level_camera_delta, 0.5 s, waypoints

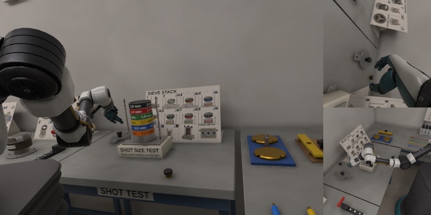R -261 231 1090, 49 77 42, -65 0 76, 49, tips 15 15 124, 24 78 126, 6 79 125, -10 40 66, -22 39 60. Base. Camera 367, -2 17 99, 99 11 0

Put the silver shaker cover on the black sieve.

R501498497500500500501t500499500i500500500r500500499l500500500 B521506499
